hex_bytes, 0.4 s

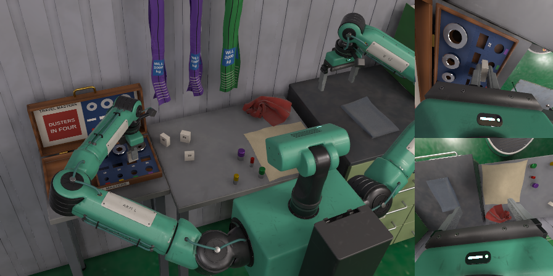R 459 963 1254, 0 100 0, -91 0 -40, 110. L -223 1199 1130, 1 100 -1, 51 -1 -86, 14. Base. Camera 1282, 2 70 71, 100 -3 0

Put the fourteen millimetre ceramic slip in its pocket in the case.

8008008008008008000005DF68A8C0807809A0CFFB800800800
